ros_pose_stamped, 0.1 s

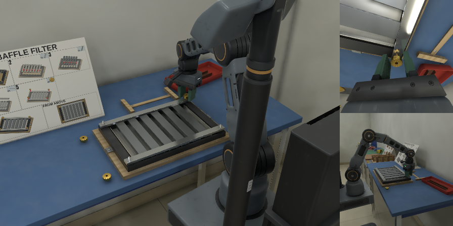R 489 -119 48, -1 1 -100, 94 33 -1, 33. Base. Camera -436 638 766, 67 -49 -56, -59 -81 1
pose: {position: {x: 0.4895, y: -0.1191, z: 0.0483}, orientation: {x: -0.578, y: -0.816, z: 0.001, w: 0.006}}
gripper: {position: 0.0332}
base: {forward: 0.0000, left: 0.0000, turn_left: 0.000}

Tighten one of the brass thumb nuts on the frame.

pose: {position: {x: 0.4895, y: -0.1190, z: 0.0482}, orientation: {x: -0.368, y: -0.930, z: 0.002, w: 0.006}}
base: {forward: -0.0002, left: 0.0000, turn_left: 0.000}
